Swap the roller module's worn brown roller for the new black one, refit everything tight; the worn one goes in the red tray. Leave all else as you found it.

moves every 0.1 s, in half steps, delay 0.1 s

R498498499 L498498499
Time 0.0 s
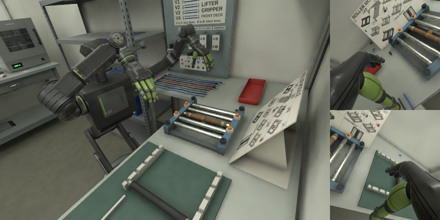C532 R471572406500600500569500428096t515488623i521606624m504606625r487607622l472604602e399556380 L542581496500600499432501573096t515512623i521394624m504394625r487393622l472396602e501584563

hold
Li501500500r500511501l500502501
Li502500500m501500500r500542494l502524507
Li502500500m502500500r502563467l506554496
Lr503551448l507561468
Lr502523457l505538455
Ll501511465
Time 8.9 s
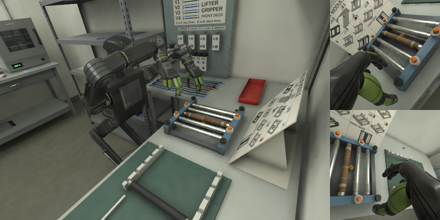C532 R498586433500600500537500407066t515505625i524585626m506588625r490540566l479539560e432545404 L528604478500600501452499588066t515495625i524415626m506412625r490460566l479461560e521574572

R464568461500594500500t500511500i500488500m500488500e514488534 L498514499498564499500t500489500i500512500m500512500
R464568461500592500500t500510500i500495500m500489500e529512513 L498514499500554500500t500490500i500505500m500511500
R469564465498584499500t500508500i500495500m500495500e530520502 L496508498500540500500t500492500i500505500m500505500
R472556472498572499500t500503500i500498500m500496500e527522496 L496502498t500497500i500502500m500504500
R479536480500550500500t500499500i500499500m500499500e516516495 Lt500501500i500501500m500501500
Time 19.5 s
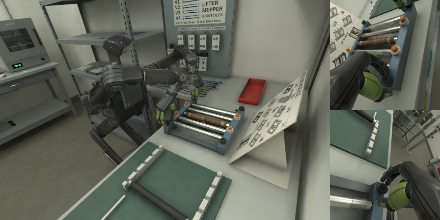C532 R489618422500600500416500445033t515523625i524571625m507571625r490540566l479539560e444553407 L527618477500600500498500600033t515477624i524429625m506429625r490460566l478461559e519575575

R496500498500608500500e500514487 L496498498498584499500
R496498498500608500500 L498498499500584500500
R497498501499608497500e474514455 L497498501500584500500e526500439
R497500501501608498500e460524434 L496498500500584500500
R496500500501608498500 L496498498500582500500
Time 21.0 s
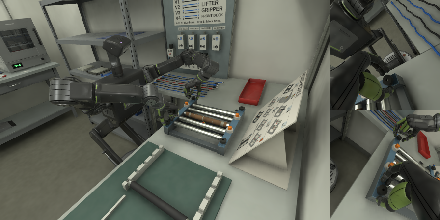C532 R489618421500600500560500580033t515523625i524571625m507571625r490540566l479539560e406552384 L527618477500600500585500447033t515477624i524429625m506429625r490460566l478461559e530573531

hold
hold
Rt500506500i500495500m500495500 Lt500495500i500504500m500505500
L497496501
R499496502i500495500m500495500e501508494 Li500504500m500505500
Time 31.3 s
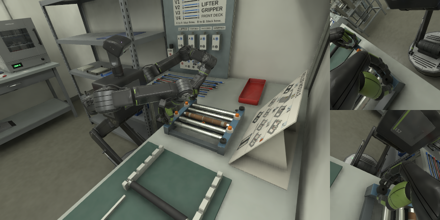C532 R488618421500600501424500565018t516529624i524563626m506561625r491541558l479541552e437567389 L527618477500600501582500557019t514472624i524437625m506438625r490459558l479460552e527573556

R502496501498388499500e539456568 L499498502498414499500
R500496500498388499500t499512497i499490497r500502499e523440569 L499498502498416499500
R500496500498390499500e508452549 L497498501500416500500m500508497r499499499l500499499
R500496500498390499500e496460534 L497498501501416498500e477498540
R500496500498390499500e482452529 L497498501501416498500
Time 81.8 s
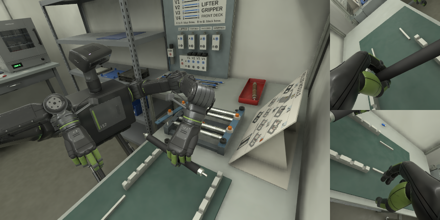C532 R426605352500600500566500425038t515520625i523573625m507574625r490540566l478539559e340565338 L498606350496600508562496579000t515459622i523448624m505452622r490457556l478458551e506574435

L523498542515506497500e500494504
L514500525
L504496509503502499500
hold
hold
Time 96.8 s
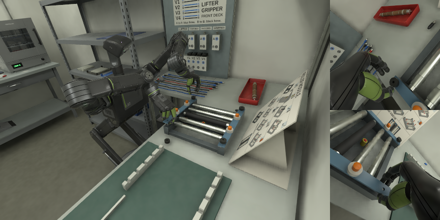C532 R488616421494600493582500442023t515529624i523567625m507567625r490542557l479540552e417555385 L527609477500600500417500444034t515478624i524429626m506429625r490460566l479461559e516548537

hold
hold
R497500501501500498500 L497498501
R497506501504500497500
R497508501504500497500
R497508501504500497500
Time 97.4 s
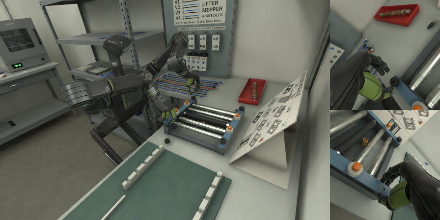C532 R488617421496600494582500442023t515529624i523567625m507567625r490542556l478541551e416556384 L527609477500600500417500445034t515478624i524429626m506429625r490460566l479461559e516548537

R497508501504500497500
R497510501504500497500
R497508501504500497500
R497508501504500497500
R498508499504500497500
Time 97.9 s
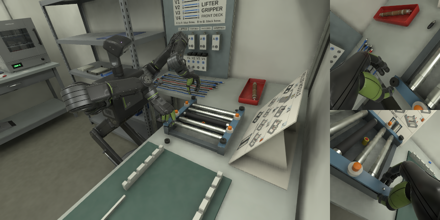C532 R488620421498600498582500442023t515529624i523567625m507567625r490542556l478541551e416558382 L527609477500600500417500445034t515478624i524429626m506429625r490460566l479461559e516548537

R498508499504500497500
R497504501504500497500
R497500501
hold
hold
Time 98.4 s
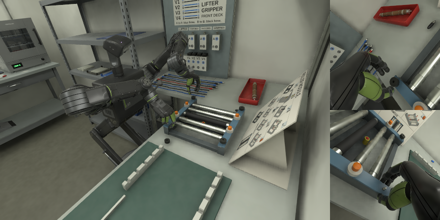C532 R488622421500600500582500442023t515529624i523567625m507567625r490542556l478541551e415560381 L527609477500600500417500445034t515478624i524429626m506429625r490460566l479461559e516548537

Rt501512497i499494498m499494498
Rt500502500i500499500m500499500
Rt500498500i500502500m500502500
Rt500497500i500504500m500504500
Rt500494500i500506500m500506500r500499501l500499501
Rt500494500r500497503l501498503
Ri500502500r500499506l501498505
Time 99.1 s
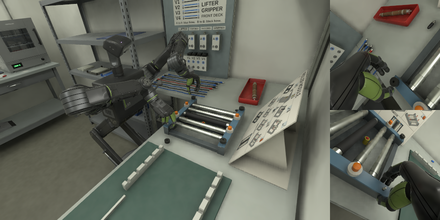C532 R488622421500600500582500442031t515525624i523571625m506571625r490542556l478541551e415560381 L527609477500600500417500445034t515478624i524429626m506429625r490460566l479461559e516548537

Rr500499505
hold
R497496501r500500502l500500502
R497486496r500500502
R498464483r500500502l500500502
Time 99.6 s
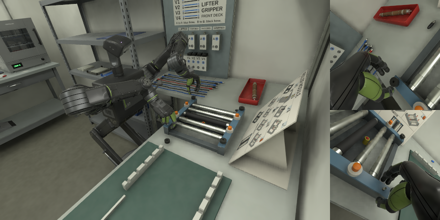C532 R488622421500600500582500442038t515521624i523573625m507574625r490540562l479539556e415560381 L527609477500600500417500445034t515478624i524429626m506429625r490460566l479461559e516548537

R495454463r500500502l500500502e461492493
R491472436r500500502e449508482
R488492424e448526475
R491506432e458528478
R493514453
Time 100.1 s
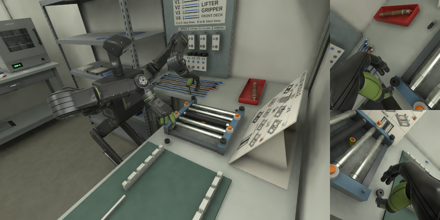C532 R487615409500600500582500442038t515520624i523573625m507574625r490540566l478539559e404562377 L527609477500600500417500445034t515478624i524429626m506429625r490460566l479461559e516548537

R496524478
R497526492
R498514499
R499502502
hold
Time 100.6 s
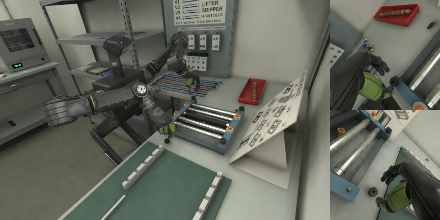C532 R486621401500600500582500442038t515520624i523573625m507574625r490540566l478539559e400566374 L527609477500600500417500445034t515478624i524429626m506429625r490460566l479461559e516548537

hold
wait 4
R500518504
R501536507
R501540507
R500530504
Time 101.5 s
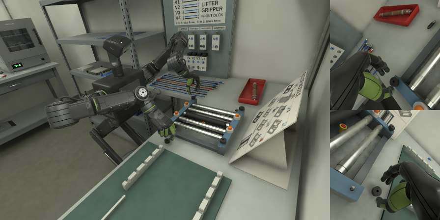C532 R486626402500600500582500442038t515520624i523573625m507574625r490540566l478539559e402568374 L527609477500600500417500445034t515478624i524429626m506429625r490460566l479461559e516548537

R499526502
R497522501
R497514501
hold
R499498502
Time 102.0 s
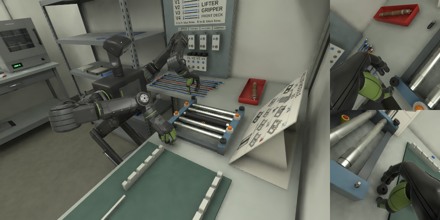C532 R486632402500600500582500442038t515520624i523573625m507574625r490540566l478539559e403571373 L527609477500600500417500445034t515478624i524429626m506429625r490460566l479461559e516548537

hold
Rt500504500i500496500m500495500
hold
Rt500504500i500496500m500495500
Rt500504500i500496500m500495500
Ri500496500m500495500
Rt500503500i500495500m500495500
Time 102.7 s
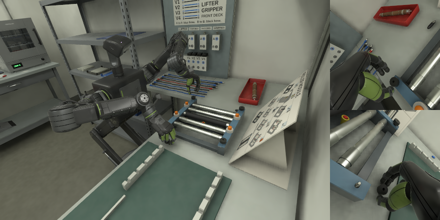C532 R486632402500600500582500442028t515525624i523568625m506567625r490540566l478539559e403571373 L527609477500600500417500445034t515478624i524429626m506429625r490460566l479461559e516548537

Rt500504500i500495500m500495500
Rt500501500i500495500m500499500
Rt500499500i500495500
Rt500504499i500499500m500497499
Rt501511498i499498499m500494498r500501498l501501498
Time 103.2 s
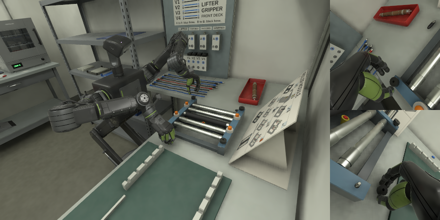C532 R486632402500600500582500442022t515526625i524562626m507564626r490540566l478539559e404571373 L527609477500600500417500445034t515478624i524429626m506429625r490460566l479461559e516548537

Rt501513497i499498498r500500497
R499496502t501511497i499496498r500500497l501501497
R499482502500496500500t501511498i500495499m499494498r500500497
R499464502500492500500m499493498r500500497l500500498
R497446501498488499500r500500497l500500498e480476508
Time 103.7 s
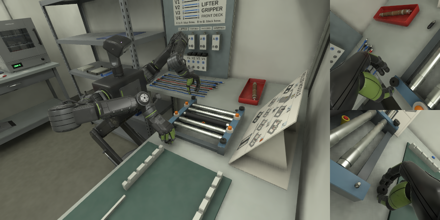C532 R486631402500600500582500443019t516528624i523562625m507563626r490540562l479540556e403571373 L527609477500600500417500445034t515478624i524429626m506429625r490460566l479461559e516548537

R499436502498486499500t500512497i499495498m500493497r500500497l500500498
R500426509500480500500l500501498
R502426522500472500500r500501497l500501498 L499500502
R506450548500460500500t501513496l500501498 L500512500
R508482574500454500500i499495499 L500526500
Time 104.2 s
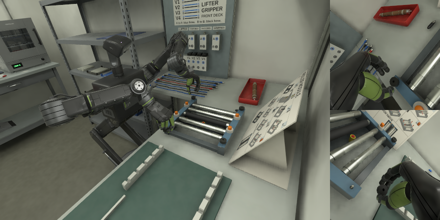C532 R487613404500600499591500458019t515528625i524562625m507562625r490541558l479541553e398565375 L527609477500600500417500445034t515478624i524429626m506429625r490460566l479461559e516548537

R507498572500460500500t501514496m499492497r499501499l500501499 L499530502e505506496
R506500557500466500500i499494498 L499526502e502502496
R502508539502466501500t500515496i499493498r499501499 L497520501
R500518525503468499500r500502499 L497520501
R499514511501480498500i499494498 L497512501
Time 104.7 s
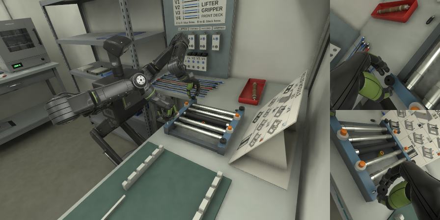C532 R489612420500600499600500495018t516529624i524562625m506562626r490542556l478542551e403565375 L527616477500600500417500445034t515478624i524429626m506429625r490460566l479461559e517549535

hold
L499498502
hold
hold
hold
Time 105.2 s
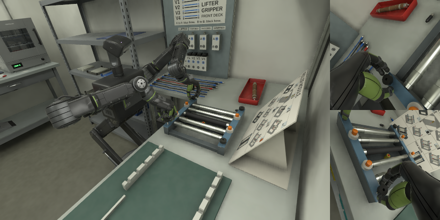C532 R489614422501600499600500503018t515529624i523562625m506562626r490543556l478542551e403568374 L527618477500600500417500445034t515478624i524429626m506429625r490460566l479461559e518550535

hold
R499498502 L499498502
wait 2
R499500502
R497504501 L499498502
R497508501
R497508501
R497508501e499498502
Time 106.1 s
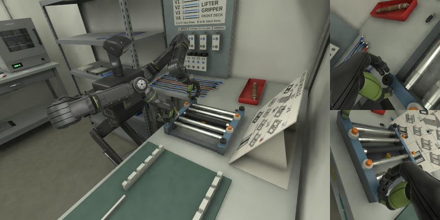C532 R489615421501600499600500503018t515529624i523562625m506562626r490543556l478542551e403568374 L527618477500600500417500445034t515478624i524429626m506429625r490460566l479461559e518550535

R497498501
hold
hold
R499498502
hold
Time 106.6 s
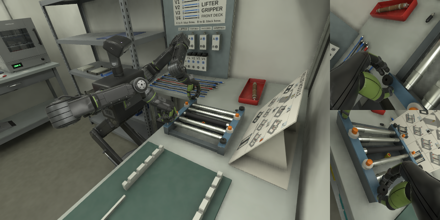C532 R489615421500600499600500503018t515529624i523562625m506562626r490543556l478542551e403568374 L527618477500600500417500445034t515478624i524429626m506429625r490460566l479461559e518550535

hold
hold
R497502501
hold
R497504501
hold
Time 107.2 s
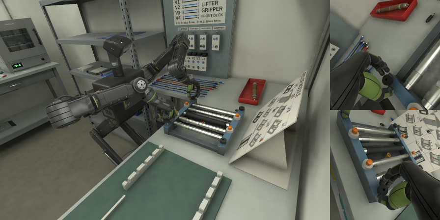C532 R489615422501600499600499503018t515529624i523562625m506562626r490543556l478542551e403568374 L527618477500600500417500445034t515478624i524429626m506429625r490460566l479461559e518550535

hold
R499500502
hold
R498500499
R496496498
hold
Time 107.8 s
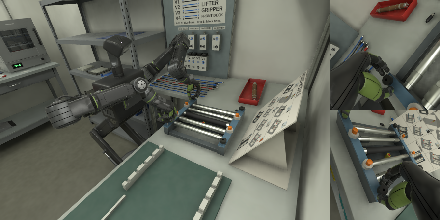C532 R489615421500600499600500503018t515529624i523562625m506562626r490543556l478542551e403568374 L527618477500600500417500445034t515478624i524429626m506429625r490460566l479461559e518550535

hold
R498496504
R497496505
R497500505
R498502504
R499502502
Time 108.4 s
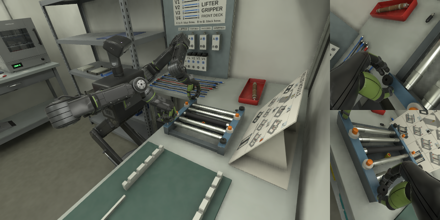C532 R488615422501600499600500503018t515529624i523562625m506562626r490543556l478542551e403568374 L527618477500600500417500445034t515478624i524429626m506429625r490460566l479461559e518550535

R499504502
hold
R498502499
hold
R499500502
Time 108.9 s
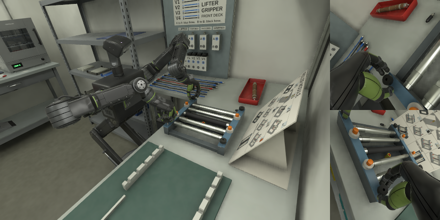C532 R488615422501600499600499503018t515529624i523561625m506562625r490543556l478542551e403568374 L527618477500600500417500445034t515478624i524429626m506429625r490460566l479461559e518550535

R501500503
R501498503
R502496501
hold
R503496499
